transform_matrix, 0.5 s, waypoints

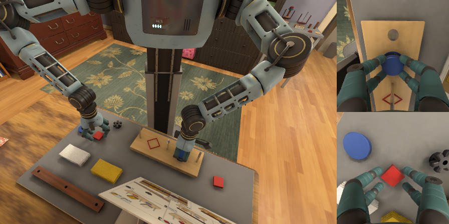R 275 -327 37, -1 0 -100, -29 96 0, 39, tips 19 -28 131, 19 28 131, -19 28 131, -19 -28 131. L 401 48 63, 0 0 -100, 88 -47 0, 24, tips 19 20 130, 19 -21 130, -19 -21 130, -19 21 130. Base. Camera 720 -85 651, -68 11 -72, 8 99 8
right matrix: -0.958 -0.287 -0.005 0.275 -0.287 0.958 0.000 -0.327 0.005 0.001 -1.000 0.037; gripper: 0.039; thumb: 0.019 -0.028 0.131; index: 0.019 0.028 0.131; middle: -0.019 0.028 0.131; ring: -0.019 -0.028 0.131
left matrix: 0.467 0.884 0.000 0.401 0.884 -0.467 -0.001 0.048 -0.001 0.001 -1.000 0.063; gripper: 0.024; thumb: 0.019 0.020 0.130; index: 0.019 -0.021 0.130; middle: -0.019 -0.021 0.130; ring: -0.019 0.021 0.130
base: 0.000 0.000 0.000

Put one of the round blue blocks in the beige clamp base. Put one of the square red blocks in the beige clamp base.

right matrix: -0.957 -0.290 0.006 0.275 -0.290 0.957 0.002 -0.327 -0.007 0.000 -1.000 0.031
left matrix: 0.467 0.884 0.002 0.401 0.884 -0.467 -0.002 0.048 -0.001 0.002 -1.000 0.057; gripper: 0.010; thumb: 0.019 0.014 0.128; index: 0.019 -0.010 0.127; middle: -0.019 -0.010 0.127; ring: -0.019 0.010 0.127
